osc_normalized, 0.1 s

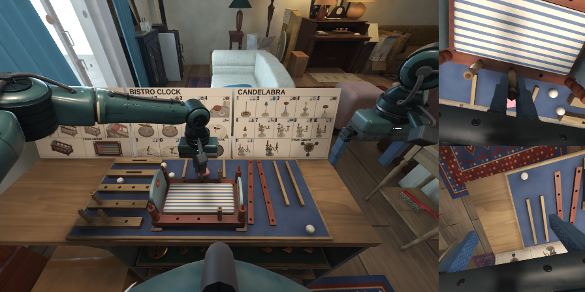R 401 -331 265, 0 -1 -100, 2 100 -1, 110. L 494 61 122, 0 0 -100, 0 100 0, 13. Base. Head 0 41. Camera 113 0 560, 75 0 -66, 0 -100 0

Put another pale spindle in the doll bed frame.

[0.000, 0.000, 0.000, 0.000, 0.000, 0.000, -1.00, 0.000, 0.001, -0.012, 0.000, 0.000, 0.000, 1.00, 0.000, 0.000, 0.000, 0.000, 0.000]
